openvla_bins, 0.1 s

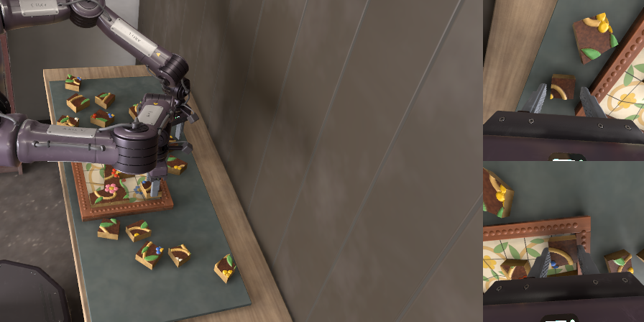R -256 70 1610, -18 72 67, 32 69 -65, 46. L -229 -72 1790, -18 72 67, -74 35 -57, 59. Base. Camera 1245, 18 -72 -67

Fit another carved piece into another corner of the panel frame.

128 131 131 128 128 128 83 127 130 130 128 128 128 138 128 128 128
